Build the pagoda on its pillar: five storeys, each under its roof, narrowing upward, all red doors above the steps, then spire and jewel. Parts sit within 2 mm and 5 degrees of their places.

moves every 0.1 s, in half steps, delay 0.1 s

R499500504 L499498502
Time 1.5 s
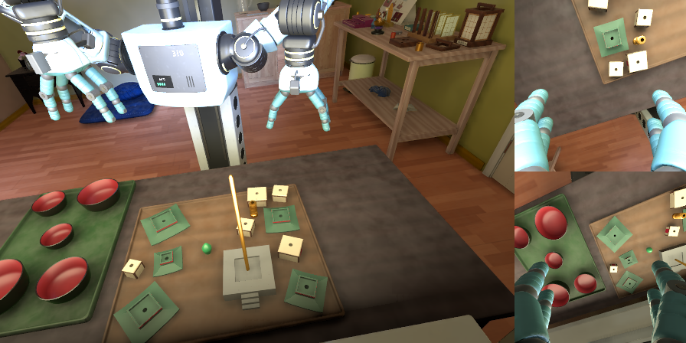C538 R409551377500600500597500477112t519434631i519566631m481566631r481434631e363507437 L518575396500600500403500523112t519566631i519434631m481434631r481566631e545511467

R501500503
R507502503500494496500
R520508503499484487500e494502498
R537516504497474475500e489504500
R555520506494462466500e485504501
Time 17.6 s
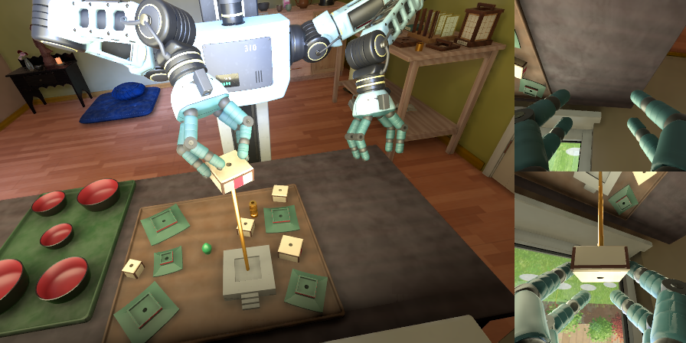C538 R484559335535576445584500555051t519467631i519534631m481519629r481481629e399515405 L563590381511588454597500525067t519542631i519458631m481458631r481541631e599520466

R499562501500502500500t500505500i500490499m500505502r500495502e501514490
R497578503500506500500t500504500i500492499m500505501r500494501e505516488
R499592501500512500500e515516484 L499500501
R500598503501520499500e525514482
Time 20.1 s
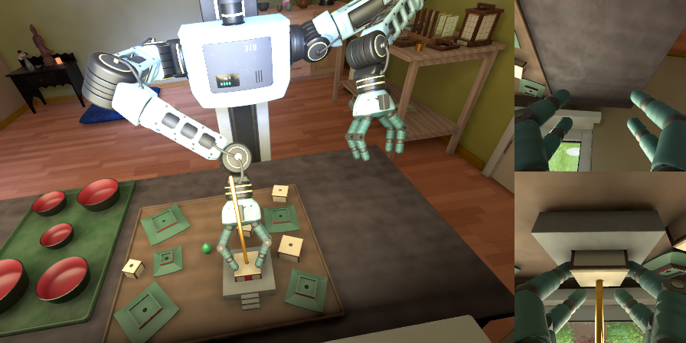C538 R484624335505576435600500508051t518466631i519533631m481524630r481476630e419542391 L563590381511588454597500525067t519542631i519458631m481458631r481542631e599520466

Rt500498500i500501500m500502501r500498501 L494500497499512499500
Rt500496500i500503500m500505501r500495501 L490502493497520497500
R499496501t500495500i500505500m500506500r500494500 L487504491496526499500
R498486509t500489500i500512500m500518500r500483500 L483506489494534500500
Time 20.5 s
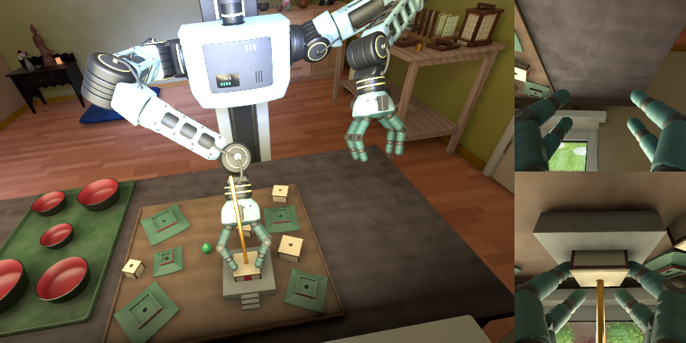C538 R484624335505576435600500508058t518462631i519536631m481527631r481473631e419542391 L561591379508588452599499515067t519542631i519458631m481458631r481541631e599520466

R497474519t500494500i500508500r500484500 L482508487494540500500
R495468544 L482508487492542500500
R489468568500498500500i500501500m500506500r500494500 L481508485492542500500
R465470577500490500500 L481506485492542500500
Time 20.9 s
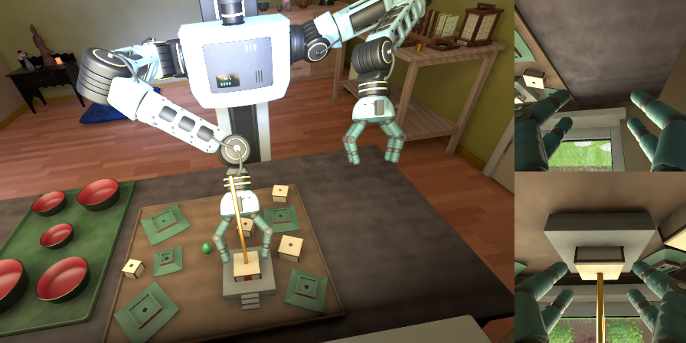C538 R483620341506576435600500509071t518456631i519544631m481542631r481458631e416538392 L558593377495586448600500490067t519542631i519458631m481458631r481541631e601524467

R436472567501480501500 L481506485493544502500
R410474534503470500500e371496534 L480506487493544502500
R391478504504464501500e342520551 L481506485493544502500
R381486494504462501500e337538568 L481508485493542502500
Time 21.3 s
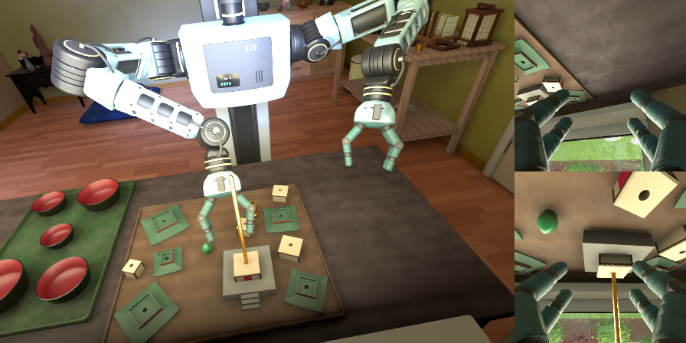C538 R470615348515577438597500524072t518456631i519544631m481543631r481457631e396536397 L555594374481583448594500465067t519542631i519458631m481458631r481542631e602528466

R377492507504464501500e345548586 L482508484492542503500
R381498529503468500500e356552604 L482508487493542505500
R388502549501474501500e374552615 L484506488493542505500
R394506566500478500500e393550627 L485506489494540503500
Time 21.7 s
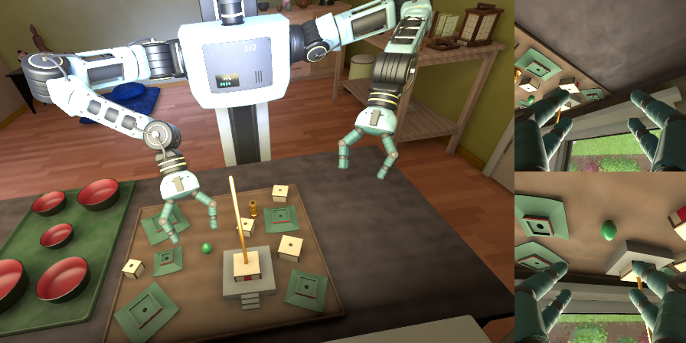C538 R450615352527578444590500543072t518456631i519544631m481543631r481457631e370545414 L552596371466581452582500442067t519542631i519458631m481458631r481542631e603531464

R403508577501482501500e410548632 L488506489494536503500
R408510583501486501500 L491504492497526503500
R412512588501488501500 L494502495497518503500
R419514583501490501500 L496500499499510501500
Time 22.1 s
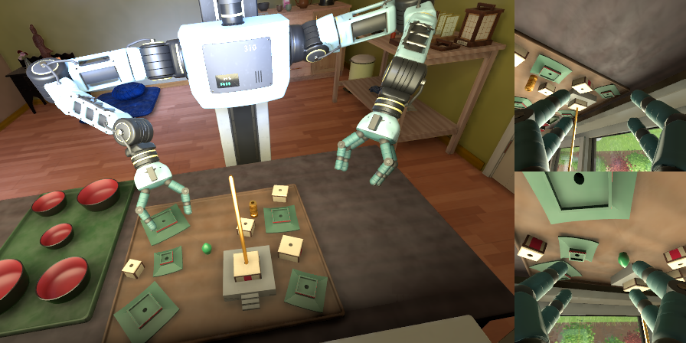C538 R433616366532578447586500551072t518456631i519544631m481543631r481457631e356553439 L550596369456579457570500429067t519542631i519458631m481458631r481542631e603533461

R431512573501492501500 L499500501
R447510558501494501500
R462506541501494501500
R478504524
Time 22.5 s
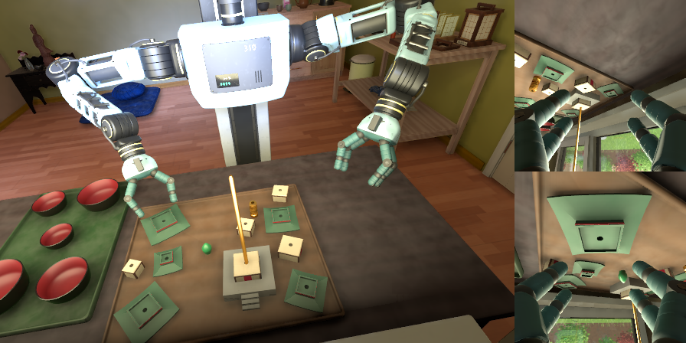C538 R423618376534578448583500555072t518456631i519544631m481543631r481457631e353557459 L549597369455579458569500427067t519542631i519458631m481458631r481542631e603534460

hold
hold
hold
R510512492
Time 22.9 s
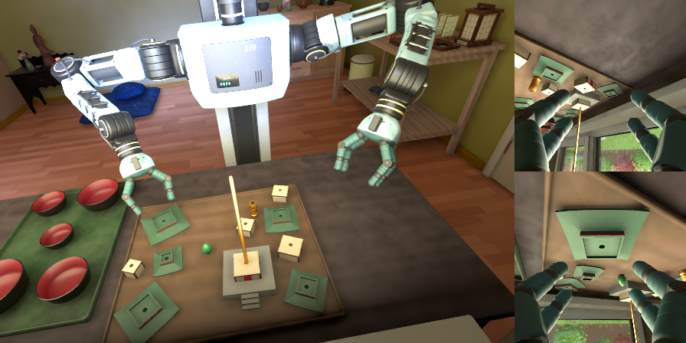C538 R422618378535579449583500556072t518456631i519544631m481543631r481457631e353557461 L549597369455579458569500427067t519542631i519458631m481458631r481542631e603533460

R518524481
R522540476
R519548479
R512546490
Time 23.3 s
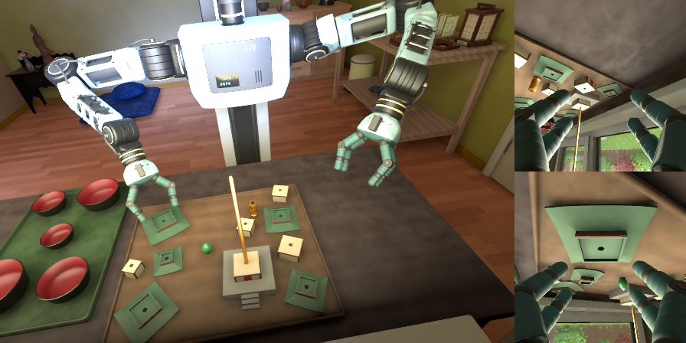C538 R425624374535579449583500556072t518456631i519544631m481543631r481457631e354556452 L549597369455579458569500427067t519542631i519458631m481458631r481542631e603533460

R506538497
hold
R500510503
hold
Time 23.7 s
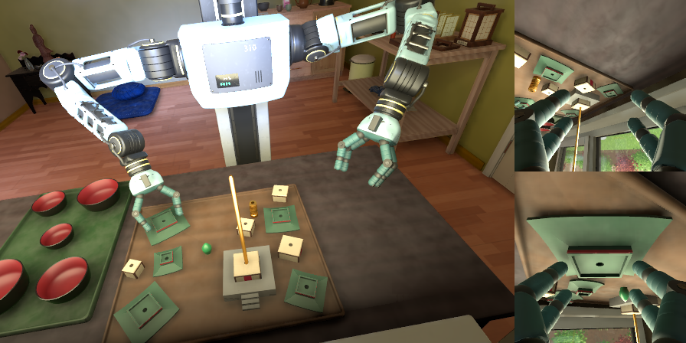C538 R426629373535579449583500556072t518456631i519544631m481543631r481457631e354556448 L549597369455579458569500427067t519542631i519458631m481458631r481542631e603533461

hold
hold
R499500501t500506500i500495500m500494500r500507500
R497500500500502500500t500512500i500489500m500488500r500512500
Rt500512500i500489500
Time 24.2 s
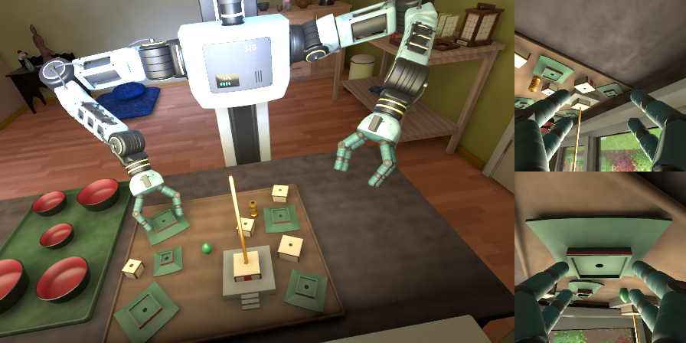C538 R426629373535579449583500556062t518462631i519540631m481539631r481462631e354556448 L549597369455579458569500427067t519542631i519458631m481458631r481542631e603533460

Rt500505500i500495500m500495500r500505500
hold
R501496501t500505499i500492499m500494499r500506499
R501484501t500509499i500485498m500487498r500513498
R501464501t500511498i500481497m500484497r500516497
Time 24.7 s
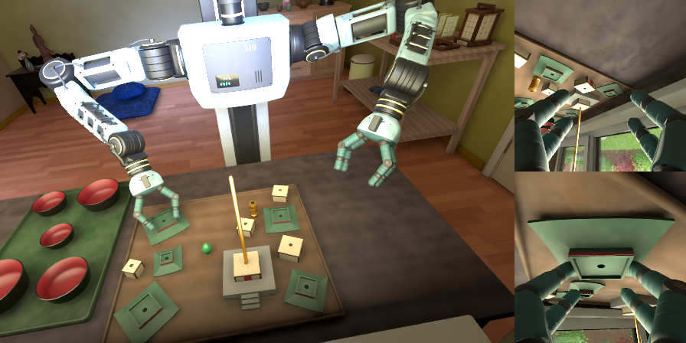C538 R426629373534579449583500555054t519466631i519536631m481531631r481470631e354556448 L549597369455579458569500427067t519542631i519458631m481458631r481542631e603533460

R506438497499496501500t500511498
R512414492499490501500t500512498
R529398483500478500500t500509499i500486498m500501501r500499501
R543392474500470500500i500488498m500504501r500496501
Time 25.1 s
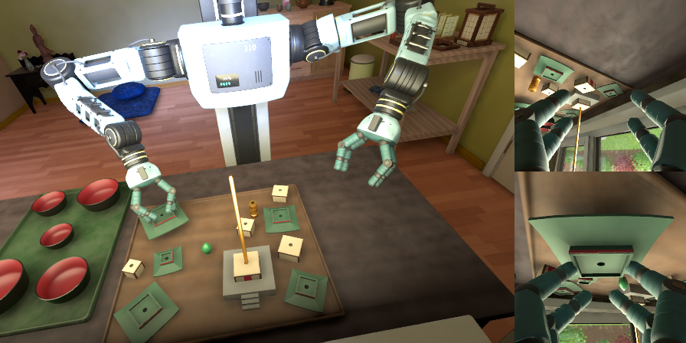C538 R427618372535579450581500558038t519473630i519528631m481518628r481483628e354555450 L549597369455579458569500427067t519542631i519458631m481458631r481542631e603533460

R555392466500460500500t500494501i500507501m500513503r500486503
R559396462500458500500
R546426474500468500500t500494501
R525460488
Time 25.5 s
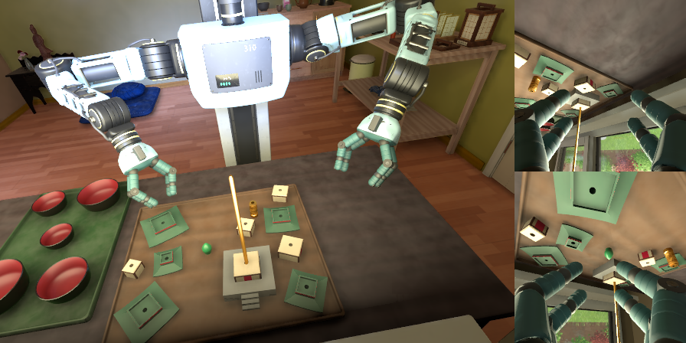C538 R436600366545579459566500575042t518471631i519529631m481528631r481472631e356551440 L549597369455579458569500427067t519542631i519458631m481458631r481542631e603533460

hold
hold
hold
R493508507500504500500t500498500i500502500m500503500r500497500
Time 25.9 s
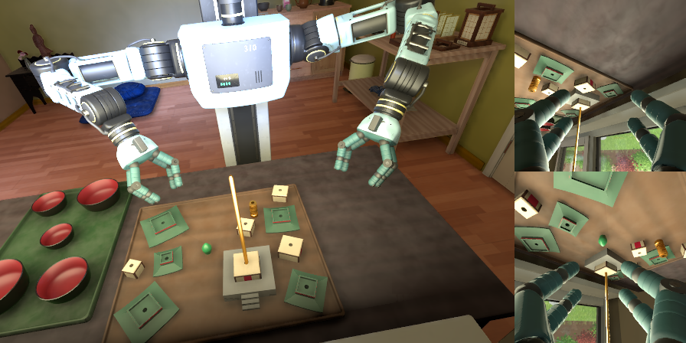C538 R438597365547579461563500578046t518469631i519531631m481530631r481469631e356551439 L549596369455579458569500427067t519542631i519458631m481458631r481542631e603533461

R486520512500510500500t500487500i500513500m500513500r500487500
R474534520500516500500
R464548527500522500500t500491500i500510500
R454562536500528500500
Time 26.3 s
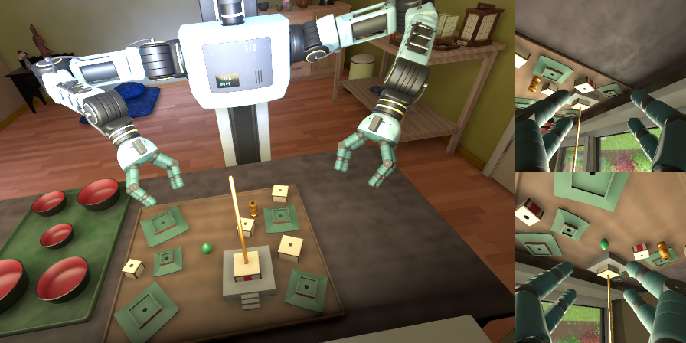C538 R435601367545579458568500573067t518458631i519541631m481541631r481459631e355552444 L549597369455579458569500427067t519542631i519458631m481458631r481542631e603534461

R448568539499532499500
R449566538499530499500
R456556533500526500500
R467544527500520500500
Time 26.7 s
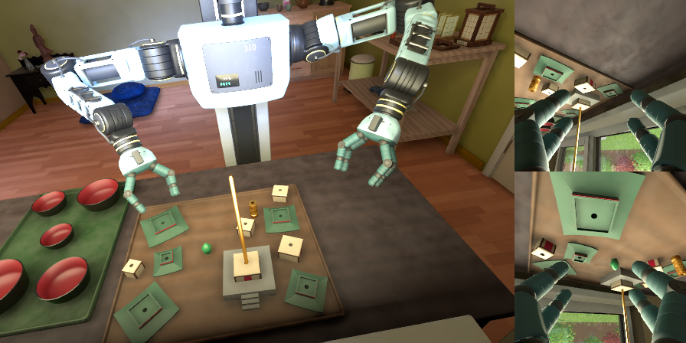C538 R427612373537579450580500560070t518457631i519543631m481543631r481457631e353555455 L549597369455579458569500427067t519542631i519458631m481458631r481542631e603534461

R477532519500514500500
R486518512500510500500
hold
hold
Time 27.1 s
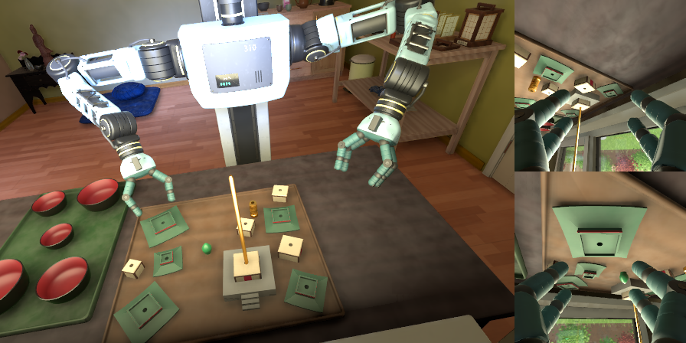C538 R423618376533578447585500553070t518457631i519543631m481543631r481457631e353555458 L549597369455579458569500427067t519542631i519458631m481458631r481542631e603533460

hold
R507512490
R513526480
R517542475
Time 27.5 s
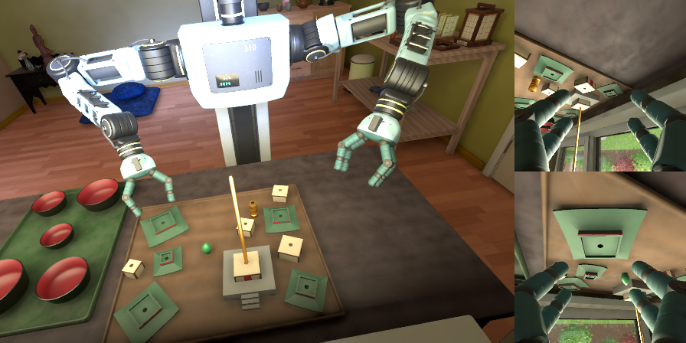C538 R423619375533579447585500553070t518457631i519543631m481543631r481457631e353555455 L549597369455579458569500427067t519542631i519458631m481458631r481542631e603533460

R516550479503500500500
R509546487
R504536496
R501522501
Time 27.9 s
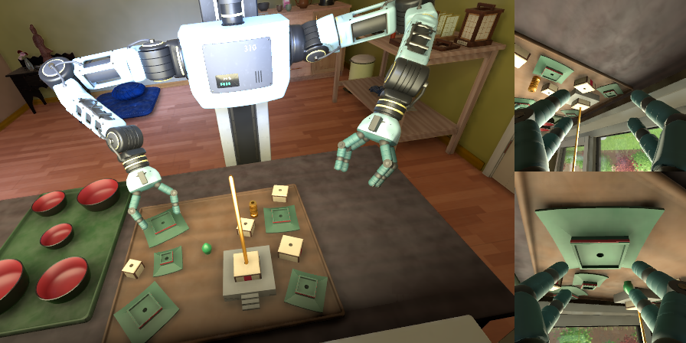C538 R426627371532579448585499553070t518457631i519543631m481543631r481457631e354555446 L549597369455579458569500427067t519542631i519458631m481458631r481542631e603533460

hold
hold
hold
R499500501499498501500t500506500i500494500m500494500r500506500
R497502500497498500500t500512500i500488500m500488500r500512500
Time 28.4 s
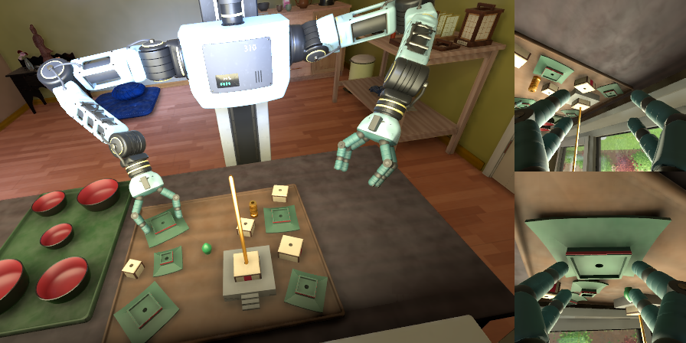C538 R426629372532579448585500553070t518457631i519543631m481543631r481457631e354555446 L549597369455579458569500427067t519542631i519458631m481458631r481542631e603533460

hold
Rt500503500i500494500m500494500r500506500
Rt500506499i500489499m500491499r500510499
R499496501t500510498i500482497m500486497r500514497
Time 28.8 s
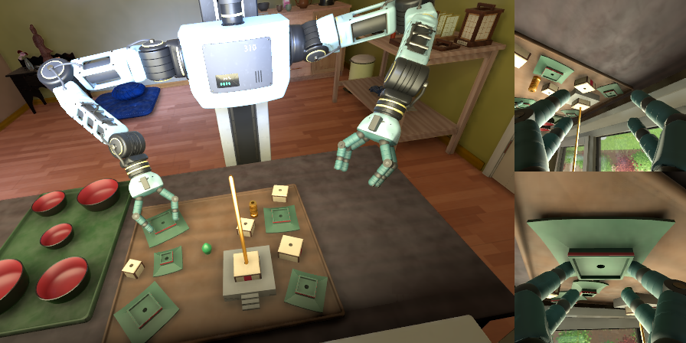C538 R426629371533579448585500553055t518465631i519536631m481533631r481467631e354555446 L549597369455579458569500427067t519542631i519458631m481458631r481542631e603533460

R499484501r500513497
R500464500t500514498i500479496m500487497r500513497
R507436498499496501500t500512498i500481497m500494499r500506499
R515412492499492501500t500510499i500485498m500501501r500499501
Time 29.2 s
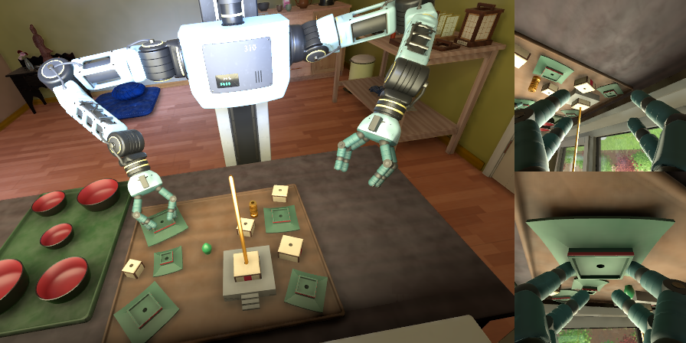C538 R425626371533579448585500553052t518467631i519535631m481518628r481482628e354555448 L549597369455579458569500427067t519542631i519458631m481458631r481542631e603533460

R528396485500484500500t500508499i500488498m500506501r500493501
R541388478500476500500t500506500i500490499m500508502r500492502
R554386471500468500500t500505499i500492499m500508501r500492501
R558388466500464500500i500493499m500507501r500494501
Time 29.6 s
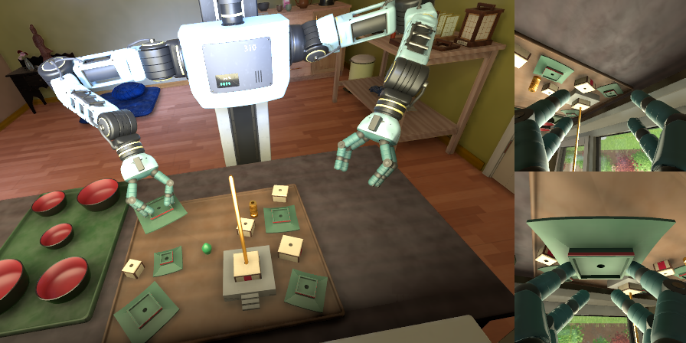C538 R431608368537579451579501562053t518466631i519535631m481523630r481477630e354553445 L549597369455579458569500427067t519542631i519458631m481458631r481542631e603533460

R562388465499462499500t500505500
R562388465499462499500t500507499i500489498m500499500r500501500
R562388465499462499500t500509499i500484498m500493499r500506499e533454425
R562388465500462500500t500510498i500483497m500492498r500508498e538450423
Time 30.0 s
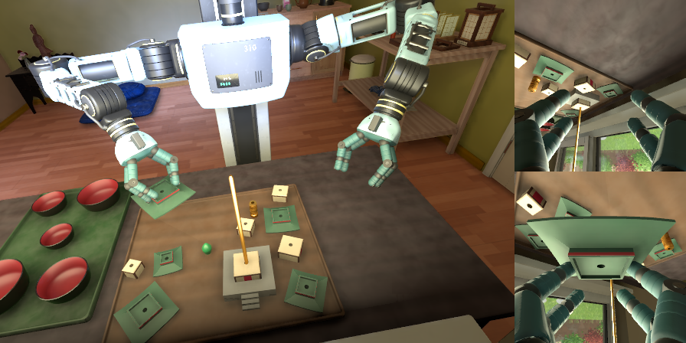C538 R441589362547579461563501578053t518467631i519535631m481527630r481474630e359548432 L549597369455579458569500427067t519542631i519458631m481458631r481542631e603534461

R559388465500462500500m500494499r500506499
R561388466500462500500t500508499i500486498m500499500r500501500
R562390465499462499500t500507499i500489498m500504501r500496501
R565392464499462499500t500505499i500491499m500506501r500494501
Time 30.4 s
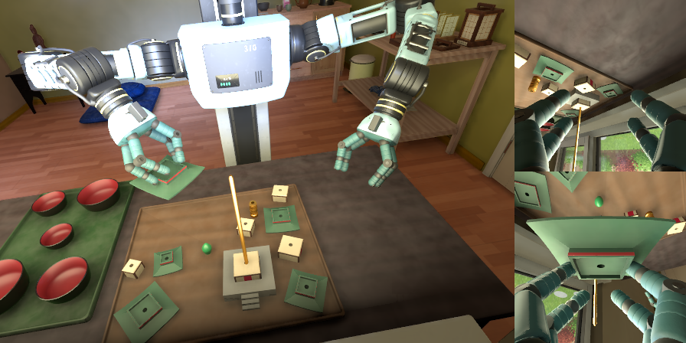C538 R452570356555579474543500590052t518467631i519535631m481521629r481479629e367539419 L549597369455579458569500427067t519542631i519458631m481458631r481542631e603534461

R573404458499460499500t500504500i500492499m500506501r500494501
R583420451499460499500i500492499m500505501r500495501e600458420
R594448442499458499500t500506499i500490499m500501500r500499500e617466420
R600472437499458499500t500509499i500486498m500495499r500505499e632476423
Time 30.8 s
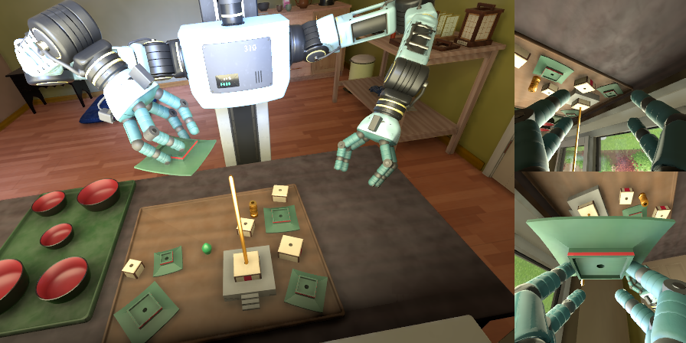C538 R465554348560579488520500598053t518466631i519535631m481527630r481473630e384532405 L549597369455579458569500427067t519542631i519458631m481458631r481542631e603534461

R598494438499462499500t500510499i500484498m500493499r500507499
R588506445499468499500
R567508459499476499500t500508499i500486498m500498500r500502500
R547508472499484499500t500507499i500489498m500503500r500497500
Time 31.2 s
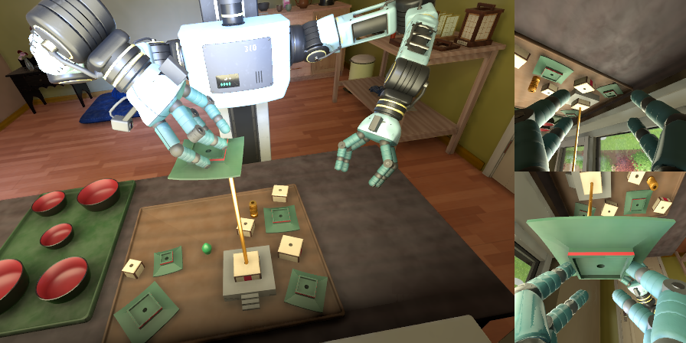C538 R482552338561579503496499600052t518467631i519535631m481521630r481479629e407531395 L550597369455579458569500427067t519542631i519458631m481458631r481542631e603534461

R525506485497492500500t500506499i500491499m500505501r500495501
Rt500505499i500492499m500506501r500494501
R499500499t500504499i500493499m500505501r500495501
Ri500492499
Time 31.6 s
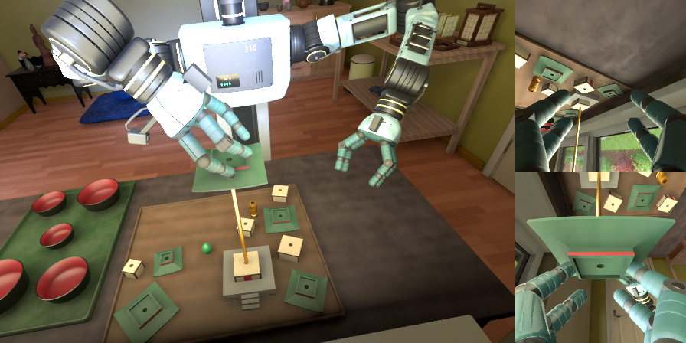C538 R487553335561579506491500600053t518466631i519535631m481526630r481474630e413532394 L550597369455579458569500427067t519542631i519458631m481458631r481542631e603534461

Rt500507500i500488499m500498500r500502500
Rt500509499i500485498m500493499r500507499
Rt500511498i500483497m500492498r500508498
R496498502t500510499i500485498m500495499r500505499
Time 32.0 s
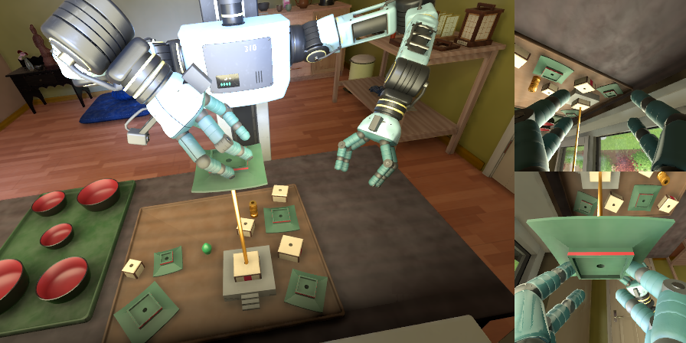C538 R487553335561579505491501600052t518466631i519535631m481524630r481476630e413532394 L550597369455579458569500427067t519542631i519458631m481458631r481542631e603534461

Rt500508499i500488498m500501500r500499500
Rt500506500i500490499m500504501r500496501
Rt500505499i500491499m500506501r500494501
Rt500504500i500493499m500506501r500494501
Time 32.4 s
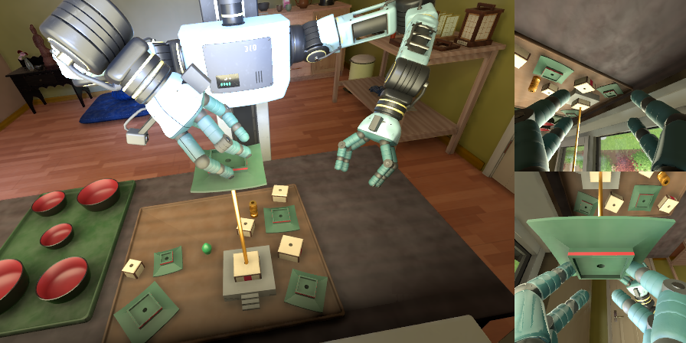C538 R487553335561579505491501600053t518466631i519535631m481523630r481477630e413532394 L550597369455579458569500427067t519542631i519458631m481458631r481542631e603534461

hold
Rt500506499i500491499m500501500r500499500
R497502503t500509498i500487498m500496499r500504499
R496510502501500499500i500485498m500494499r500506499
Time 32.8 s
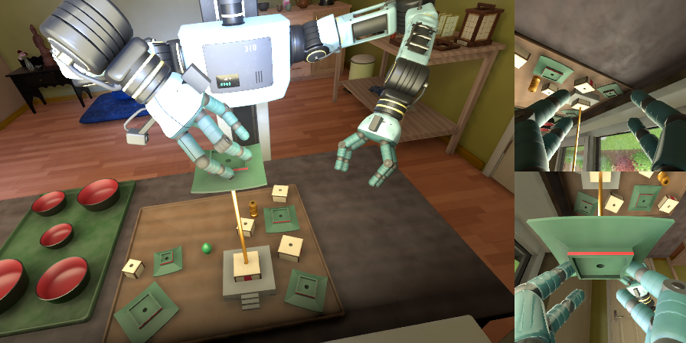C538 R487553335561579505491501600053t518466631i519535631m481527631r481473630e413532394 L550597369455579458569500427067t519542631i519458631m481458631r481542631e603534461

R496518502t500509499
R496524502t500508499i500486498m500498500r500502500
R496526502t500507499i500488498m500501500r500499500
R496530502t500506500i500490499m500504501r500496501
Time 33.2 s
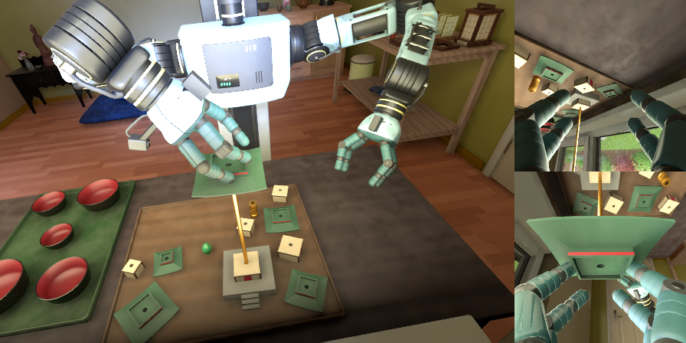C538 R487557335562579506491500600052t518467631i519535631m481522630r481478630e411534393 L550597369455579458569500427067t519542631i519458631m481458631r481542631e603534461

R497540503t500505500i500492499m500505501r500495501
R497556503t500504500m500505501r500495501e487522496
R497570503e484528496
R497582503t500506499i500490499m500499500r500501500e484534496
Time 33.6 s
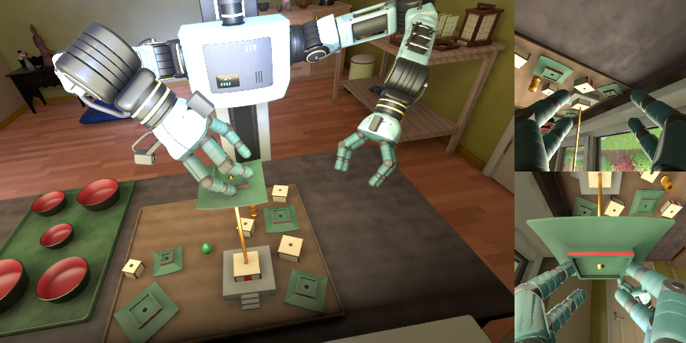C538 R486564335562579506491500600053t518466631i519535631m481527631r481473631e408537393 L550597369455579458569500427067t519542631i519458631m481458631r481542631e603534461

R497592503t500508499i500487498m500496499r500504499e486542495
R497596503t500509499i500486498m500494499r500506499e487542496
R497596503e494540495
R497596503t500508499i500488499m500499500r500501500
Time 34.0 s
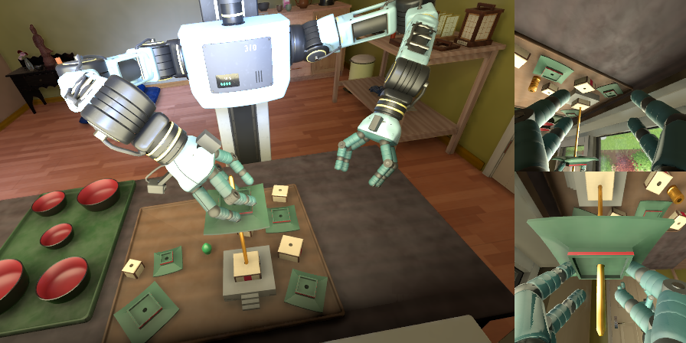C538 R486580335562579506491500600052t518467631i519535631m481524630r481476630e406544393 L550597369455579458569500427067t519542631i519458631m481458631r481542631e603533461

R497594503t500506499i500490499m500502500r500498500
R497596503t500505499i500491499m500504500r500496500
R497594503t500504500i500492499m500505501r500495501
R499592501i500493499r500496501e508542500
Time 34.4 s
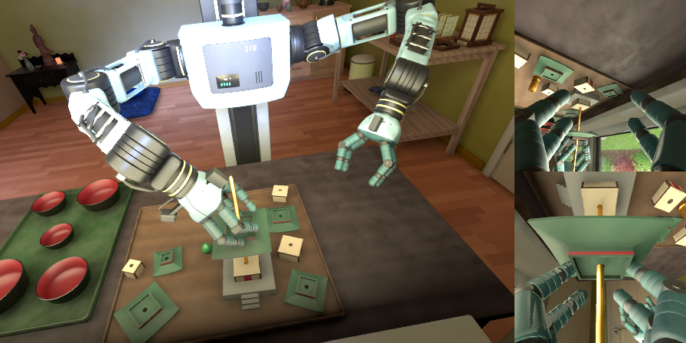C538 R486597335562579506491500600053t518466631i519535631m481525630r481475630e405552392 L550597369455579458569500427067t519542631i519458631m481458631r481542631e603534461

R499586501500500500500t500506499i500490499m500501500r500499500e510536501
R499574504t500508498i500487498m500496499r500504499e513532498
R497558503t500509499i500486498m500495499r500505499e511528499
R499540501t500508499e509518502
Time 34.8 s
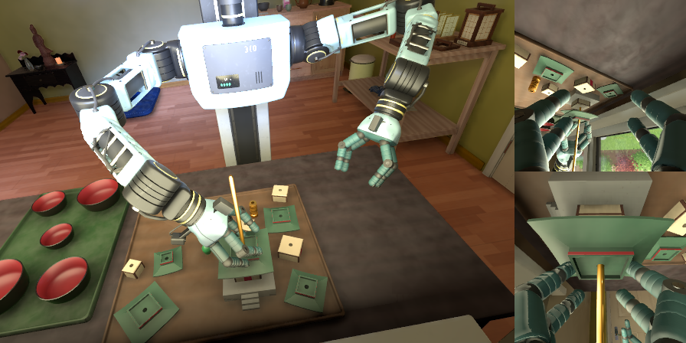C538 R486612335562579506491499600053t518467631i519535631m481525630r481475630e407558392 L550597369455579458569500427067t519542631i519458631m481458631r481542631e603534461

R499528501i500487498m500498500r500502500
R499520501t500506499i500489498m500501500r500499500
R499512501i500491499m500503501r500497501
R497506503t500504500i500492499m500505501r500495501
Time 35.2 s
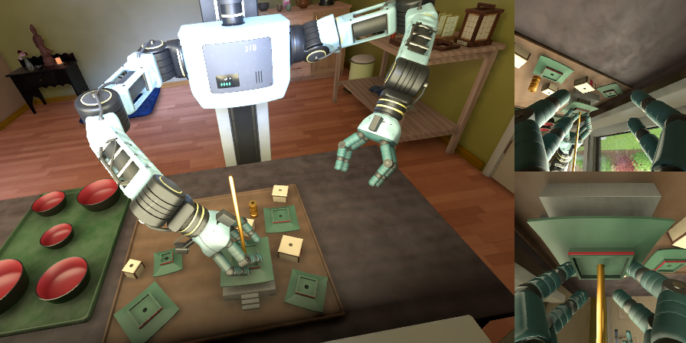C538 R486618335562579506491500600053t518466631i519535631m481523630r481477630e408560392 L550597369455579458569500427067t519542631i519458631m481458631r481542631e603534461

Ri500493499
hold
Rt500507499i500490499m500499500r500501500
Rt500509499i500487498m500495499r500505499
